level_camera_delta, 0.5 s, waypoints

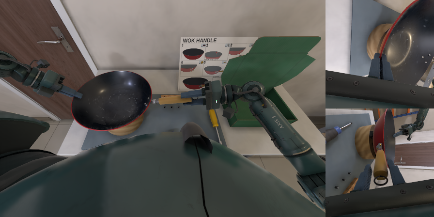R 86 347 286, -94 32 12, -33 -94 -5, 38. L -361 380 332, 53 83 15, 84 -53 -6, 3. Base. Head 12 55. Camera 1365, 0 82 57, 100 0 0

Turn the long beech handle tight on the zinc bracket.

R500500500499500500462 L500500500498498500497 B499500500
